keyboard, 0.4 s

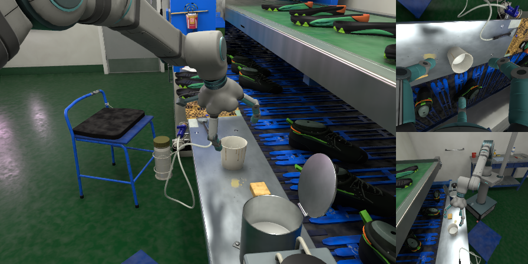R 84 390 851, 23 87 44, 39 -50 77, 136, tips 0 -78 179, 68 39 179, -67 39 179. Camera 559, 0 44 90, 100 1 0

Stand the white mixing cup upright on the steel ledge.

esc
